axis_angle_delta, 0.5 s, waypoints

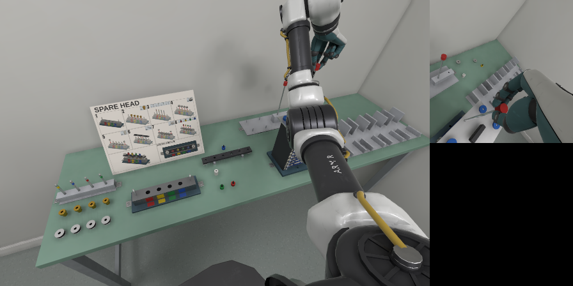R 475 -640 431, -1 -1 -100, 15 -99 1, 8, tips 14 34 124, 23 53 125, 6 61 125, -10 43 56, -22 41 51. Base. Head -28 45. Camera 68 -44 713, 62 -33 -71, -47 -88 0

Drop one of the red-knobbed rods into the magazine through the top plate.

position: 0.2 0.0 -12.3; rotation: -0.06 0.99 0.09 0.1; gripper: 0.0; thumb: 0.1 0.7 -0.2; index: 0.0 -0.1 -0.1; middle: -0.1 -0.6 -0.3; ring: 0.0 0.0 0.0; little: 0.0 0.0 0.1
base: 0.0 0.0 0.0
